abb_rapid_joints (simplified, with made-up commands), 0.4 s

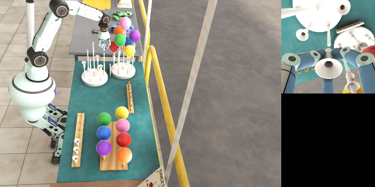R joints -18 15 94 -3 62 -10, 457 143 302, 0 0 -100, 88 48 0, 11, tips 0 -12 146, 13 7 145, -12 6 145. Torso joints 252. Base. Camera 143 -1703 1435, 26 72 -65, 96 -27 8
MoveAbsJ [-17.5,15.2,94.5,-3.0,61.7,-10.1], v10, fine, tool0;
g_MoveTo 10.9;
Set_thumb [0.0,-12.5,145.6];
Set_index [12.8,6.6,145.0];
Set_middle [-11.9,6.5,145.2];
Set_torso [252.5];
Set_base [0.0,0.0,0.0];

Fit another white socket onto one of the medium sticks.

MoveAbsJ [-17.4,16.6,96.3,-3.1,58.5,-10.0], v60, fine, tool0;
g_MoveTo 0.5;
Set_thumb [0.0,-3.2,140.6];
Set_index [1.6,-0.6,138.3];
Set_middle [-0.4,0.3,138.4];
